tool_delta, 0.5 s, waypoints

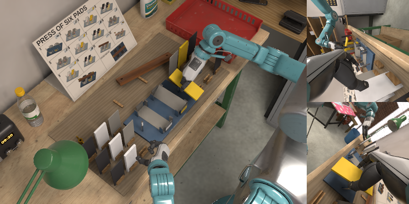R 128 1073 800, -16 98 12, -62 0 -78, 33, tips 15 14 125, 15 79 125, 6 45 63. L -29 1086 520, -62 61 49, -62 0 -78, 39, tips 15 -10 124, 15 -84 125, 6 -43 74. Base. Camera 2107, 0 83 55, 100 0 0

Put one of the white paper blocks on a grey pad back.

R469550549497536500485t500511499i501489499m500500500 L520528519501459499501t500500500i500500500m500500499 B500500500
